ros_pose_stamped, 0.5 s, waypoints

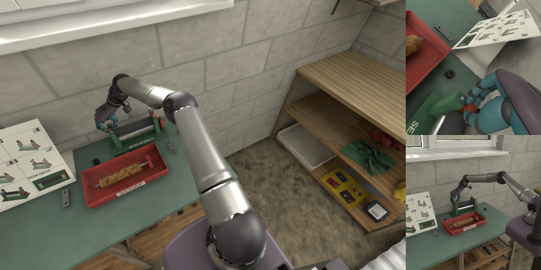R 720 212 133, 9 5 -99, -6 100 5, 10, tips 15 34 124, 23 57 124, 6 61 125, -10 43 56, -22 42 51. Base. Camera 11 118 803, 55 -30 -78, -47 -88 0
pose: {position: {x: 0.7199, y: 0.2119, z: 0.1329}, orientation: {x: -0.031, y: 0.998, z: 0.024, w: 0.044}}
gripper: {position: 0.0102}
thumb: {thumb_x: 0.0152, thumb_y: 0.0337, thumb_z: 0.1238}
index: {index_x: 0.0233, index_y: 0.0572, index_z: 0.1244}
middle: {middle_x: 0.0059, middle_y: 0.0607, middle_z: 0.1251}
ring: {ring_x: -0.0103, ring_y: 0.0425, ring_z: 0.0562}
little: {little_x: -0.0219, little_y: 0.0417, little_z: 0.0509}
base: {forward: 0.0000, left: 0.0000, turn_left: 0.000}

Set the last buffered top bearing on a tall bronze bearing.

pose: {position: {x: 0.7160, y: 0.2174, z: 0.1582}, orientation: {x: -0.033, y: 0.998, z: 0.024, w: 0.043}}
gripper: {position: 0.0405}
thumb: {thumb_x: 0.0152, thumb_y: 0.0194, thumb_z: 0.1240}
index: {index_x: 0.0239, index_y: 0.0769, index_z: 0.1251}
middle: {middle_x: 0.0060, middle_y: 0.0738, middle_z: 0.1252}
ring: {ring_x: -0.0103, ring_y: 0.0415, ring_z: 0.0602}
little: {little_x: -0.0209, little_y: 0.0391, little_z: 0.0549}
